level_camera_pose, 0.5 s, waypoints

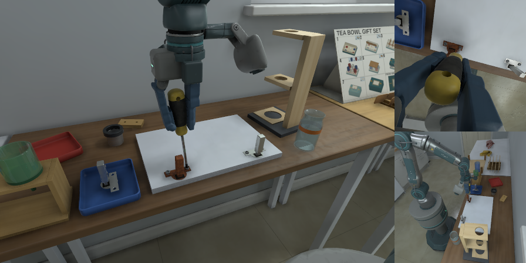R -20 226 395, 0 100 0, 93 0 36, 26. Base. Camera 378, 0 53 85, 100 -1 0
R495557349500600500593500536026 B500500500

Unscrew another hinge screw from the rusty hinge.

R494554349500600500600500497019
